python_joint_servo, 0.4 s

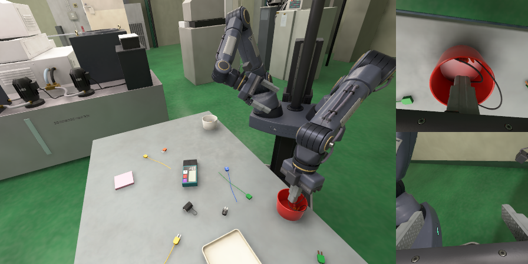R joints 1 12 -6 107 44 78 84, 387 -103 286, -7 89 -45, 94 -10 -33, 110. L joints -17 63 2 57 -24 59 -13, 641 26 64, 15 -5 -99, 65 76 6, 0. Torso joints 531. Base. Camera 1113 -42 601, -74 -40 -54, -43 90 -8
right.servo_j([0.021, 0.205, -0.112, 1.872, 0.776, 1.361, 1.470])
right.gripper.move(0.110)
left.servo_j([-0.288, 1.108, 0.035, 0.989, -0.421, 1.027, -0.220])
left.gripper.move(0.000)
torso.move(0.531)
base.move(0.000, 0.000, 0.000)

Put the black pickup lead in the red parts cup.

left.servo_j([-0.249, 1.136, 0.112, 0.971, -0.507, 1.054, -0.646])
